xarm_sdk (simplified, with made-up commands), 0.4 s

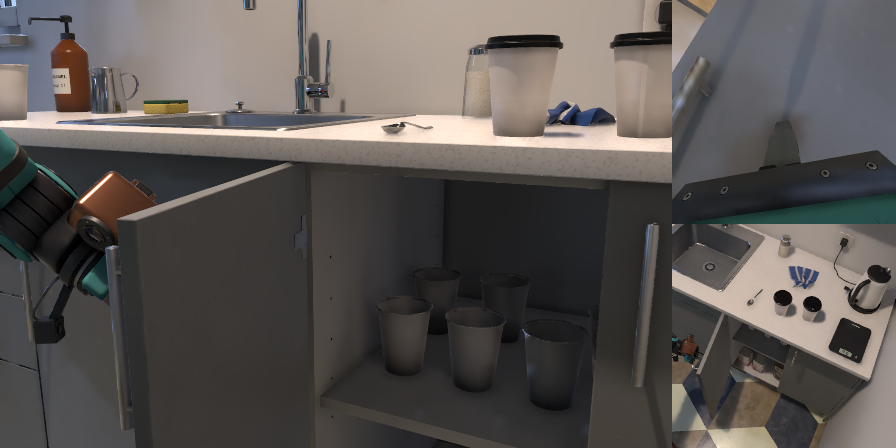R 679 -65 715, 26 -76 -59, 71 57 -41, 0. Camera 213 -485 972, 85 47 -21, 48 -88 -1
arm.set_servo_cartesian([678.6, -65.3, 714.5, -145.2, 43.6, 154.2])
arm.set_gripper_position(0)

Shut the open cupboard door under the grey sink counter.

arm.set_servo_cartesian([705.9, -144.1, 713.4, -150.8, 54.5, 151.2])
arm.set_gripper_position(1)
